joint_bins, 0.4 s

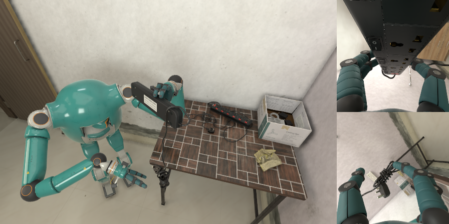R joints 85 40 -57 117 19 -57 -92, 560 99 123, 66 63 -40, -62 17 -76, 96, tips 0 -73 145, 12 8 147, -12 72 147. L joints 75 50 31 120 82 -70 4, 508 227 524, 65 -73 22, 17 -14 -98, 62, tips 0 42 145, 12 -37 146, -12 -36 146. Torso joints 354. Camera 977 -9 972, -63 37 -68, 51 86 0

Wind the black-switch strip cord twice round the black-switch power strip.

128 128 128 128 128 128 128 194 128 128 128 128 128 128 128 128 128 128 128 128 128 128 128 128 94 128 128 128 128 128 128 128 128 128 128
